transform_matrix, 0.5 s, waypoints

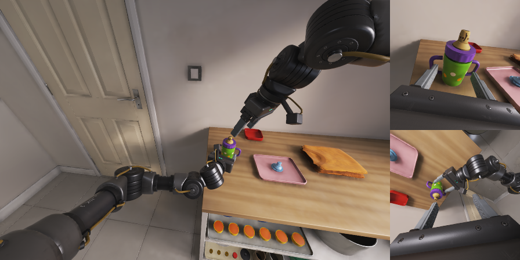R 524 -104 286, 22 29 -93, -71 71 5, 81. L 643 -84 57, 90 -35 -26, -36 -93 0, 78. Base. Camera 138 11 524, 83 11 -55, 13 -99 0
right matrix: -0.671 -0.707 0.223 0.524 -0.646 0.705 0.292 -0.104 -0.363 0.052 -0.930 0.286; gripper: 0.081
left matrix: 0.243 -0.360 0.901 0.643 -0.096 -0.933 -0.347 -0.084 0.965 -0.002 -0.262 0.057; gripper: 0.078
base: 0.000 0.000 0.000

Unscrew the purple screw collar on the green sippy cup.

right matrix: -0.669 -0.709 0.222 0.525 -0.649 0.703 0.291 -0.105 -0.362 0.050 -0.931 0.287
left matrix: 0.243 -0.360 0.900 0.679 -0.096 -0.933 -0.347 -0.099 0.965 -0.002 -0.262 0.046
base: 0.000 0.000 -0.001
